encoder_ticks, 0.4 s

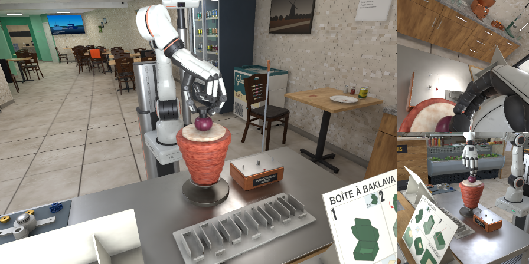R joints 22 0 90 5 98 -107, 538 -47 332, -1 -1 -100, 60 80 -1, 35, tips 21 35 176, 34 91 178, 9 92 178, -14 57 93, -30 55 84. Torso joints 468. Camera 1181 -394 571, -82 41 -40, 46 88 -4
2293,2047,3067,2108,3164,834,35,21,35,176,34,91,178,9,92,178,-14,57,93,-30,55,84,468

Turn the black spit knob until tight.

2244,1911,3204,2095,2866,1325,18,23,52,172,33,84,175,9,82,174,-14,57,86,-29,57,78,468
